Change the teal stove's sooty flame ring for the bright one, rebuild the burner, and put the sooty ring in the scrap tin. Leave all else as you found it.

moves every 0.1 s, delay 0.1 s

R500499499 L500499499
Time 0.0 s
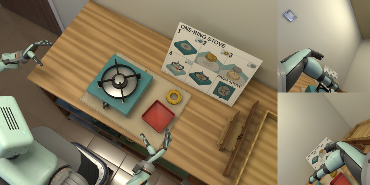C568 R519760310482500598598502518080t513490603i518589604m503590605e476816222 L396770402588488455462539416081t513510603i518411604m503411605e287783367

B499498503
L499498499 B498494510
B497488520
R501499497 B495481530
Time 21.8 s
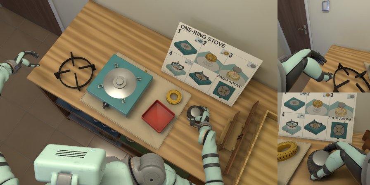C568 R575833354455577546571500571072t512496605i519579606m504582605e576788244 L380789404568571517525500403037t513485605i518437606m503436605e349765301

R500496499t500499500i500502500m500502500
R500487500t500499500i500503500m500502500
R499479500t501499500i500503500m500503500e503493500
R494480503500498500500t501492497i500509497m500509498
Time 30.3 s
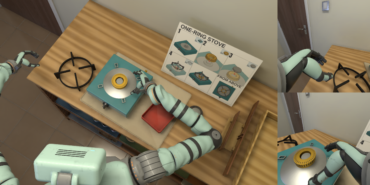C568 R498806383435575510515500599080t512485601i518593602m504594603e580781307 L380788404568571517525500403037t513485605i518437606m503436605e349765300

R547503481500511500500
R547503481500510500500t499500500
R548503480500510500500t499501500
R548503479500510500500
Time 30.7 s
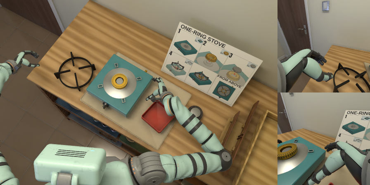C568 R520808375437575521531500595080t514484601i518594602m504594603e586780285 L380788404568571517525500403037t513485605i518437606m503436605e349765300

R547504479500510500500
R547505480501510500500
R548506480501511500500e493502459
R548507479500512500500e491502463
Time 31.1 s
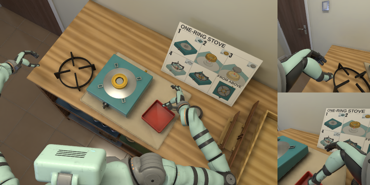C568 R541810367440574530545500589080t513485601i518594602m504594603e586778265 L380788404568571517525500403037t513485605i518437606m503436605e350765300

R546509479500512500500
R544511479501512501500
R541512480501512501500
R534514484500511500500
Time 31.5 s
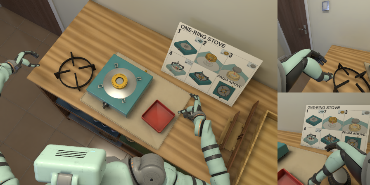C568 R562814359446573541560500580080t513485601i518594602m504594603e582779249 L380788404568571517525500403037t513485605i518437606m503436605e350765301

R527516487500509500500
R517516491500506500500
R508513495
R503506498500501499500
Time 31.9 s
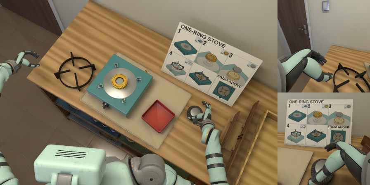C568 R575821354451573548571500571080t513485601i518594602m504594603e578782242 L380788404568571517525500403037t513485605i518437606m503436605e350765301

R500501498
hold
hold
hold
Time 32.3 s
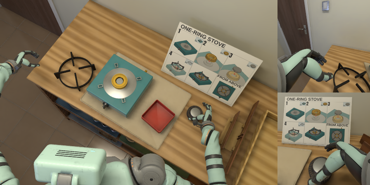C568 R575823354452573548571500570080t513485601i518594602m504594603e577783242 L380788404568571517525500403037t513485605i518437606m503436605e350765301

hold
R500499500
hold
R499498499
R499498499
hold
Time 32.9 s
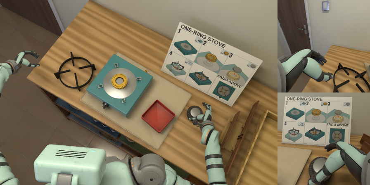C568 R575824354452573548571500570080t513485601i518594602m504594603e577783242 L380788404568571517525500403037t513485605i518437606m503436605e350765301

hold
Rm499499500
Rt500501500i499499501m499486500
Rt500503501i497497501m500460491
Rt500504502i496496502m501449472
Rt500504502i496496501m502461462
Rt500502501m501482470
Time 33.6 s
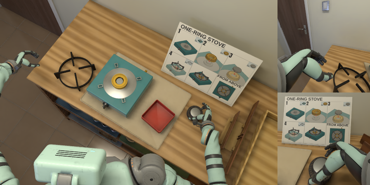C568 R575824354452573548571500570073t513487602i515591603m504555593e577783243 L380788404568571517525500403037t513485605i518437606m503436605e350765301

hold
Rm500499495
hold
hold
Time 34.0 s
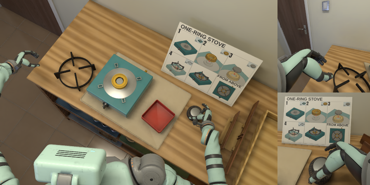C568 R575824354452573548571500570061t513489603i513589603m505537563e577783243 L380788404568571517525500403037t513485605i518437606m503436605e350765301

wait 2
R499504498t500510501i500488502
R499510497501500501500t500515501i500483502
R500511498t500515501i500483501
R499509499t499513500i500487500
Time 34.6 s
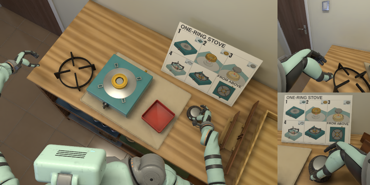C568 R575827354452573549571500570043t513500604i513575605m505537563e576785242 L380788404568571517525500403037t513485605i518437606m503436605e350765301

R499505499t499506500i500495500
Rt500505500i500499500
Rt500504500i500501500
Rt500502500i500497500
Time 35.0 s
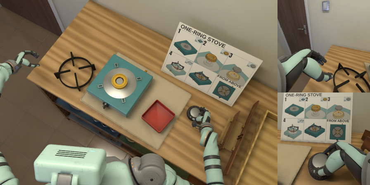C568 R575829354452573549571500570031t513509604i513570605m505537563e576786242 L380788404568571517525500403037t513485605i518437606m503436605e350765301

Rt500507499i500489499m500500498
Rt501513499i502483498m500500497
Rt501515498i502482497
Rt501517498i502482497m500500497
hold
